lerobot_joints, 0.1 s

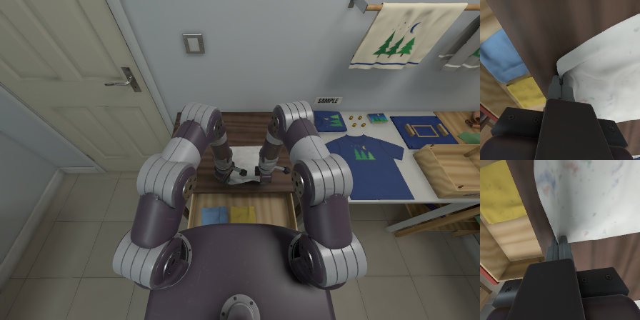R joints -12 53 24 93 1 10 -78, 422 -112 805, -1 0 -100, 100 -1 -1, 5. L joints -19 56 20 93 0 11 78, 424 67 805, 0 0 -100, 86 -50 0, 5. Torso joints 771. Base. Head 0 57. Camera 13 0 1633, 54 0 -84, 0 -100 0
{"right_j1.pos": -12.0, "right_j2.pos": 53.5, "right_j3.pos": 23.7, "right_j4.pos": 93.1, "right_j5.pos": 0.6, "right_j6.pos": 10.1, "right_j7.pos": -78.3, "right_grip.pos": 6, "left_j1.pos": -18.5, "left_j2.pos": 56.1, "left_j3.pos": 19.8, "left_j4.pos": 92.9, "left_j5.pos": 0.2, "left_j6.pos": 10.9, "left_j7.pos": 78.0, "left_grip.pos": 5, "t1.pos": 770.9, "forward.pos": 0.0, "left.pos": 0.0, "turn_left.pos": 0.0, "pan.pos": 0.1, "tilt.pos": 57.3}

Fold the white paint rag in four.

{"right_j1.pos": -12.0, "right_j2.pos": 53.5, "right_j3.pos": 23.7, "right_j4.pos": 93.1, "right_j5.pos": 0.6, "right_j6.pos": 10.1, "right_j7.pos": -78.3, "right_grip.pos": 0, "left_j1.pos": -18.5, "left_j2.pos": 55.6, "left_j3.pos": 20.0, "left_j4.pos": 93.4, "left_j5.pos": 0.2, "left_j6.pos": 10.7, "left_j7.pos": 78.1, "left_grip.pos": 18, "t1.pos": 771.0, "forward.pos": -0.1, "left.pos": 0.0, "turn_left.pos": 0.0, "pan.pos": 0.1, "tilt.pos": 57.3}
